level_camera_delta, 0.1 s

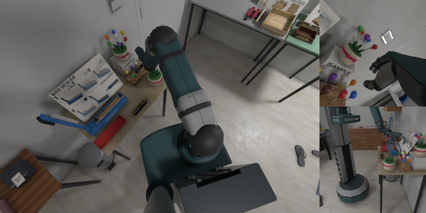R -140 788 757, -11 86 51, -42 -50 76, 35, tips 15 22 125, 21 72 125, 4 72 126. Camera 1034, 0 91 42, 100 0 0

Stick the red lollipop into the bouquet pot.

R500520500500500500500t500500500i500501501m500500500
